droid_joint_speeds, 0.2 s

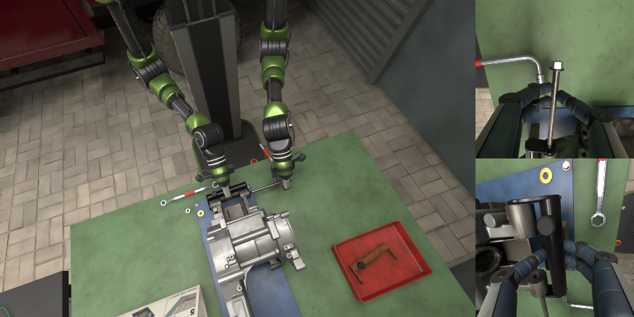R joints -20 -12 103 -27 -41 -147, 491 -115 864, 27 1 -96, -96 1 -27, 21, tips 0 -19 144, 12 19 146, -12 20 146. L joints -21 -2 97 -18 -50 -153, 527 81 872, 14 -2 -99, 99 -1 14, 3, tips 0 10 143, 12 -11 145, -12 -11 145. Torso joints 725. Base. Camera 769 -126 1682, -43 10 -90, 33 94 -5

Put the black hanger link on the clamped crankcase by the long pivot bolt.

[0.00, 0.00, 0.00, 0.00, 0.00, 0.00, 0.95, 0.000, 0.000, 0.000, 0.000, 0.000, 0.000, 0.000, 0.000, 0.000, -0.07, 0.03, -0.03, -0.06, -0.02, 0.08, 1.00, 0.000, 0.000, 0.000, 0.000, 0.000, 0.000, 0.000, 0.000, 0.000, 0.000, 0.000, 0.000, 0.00]
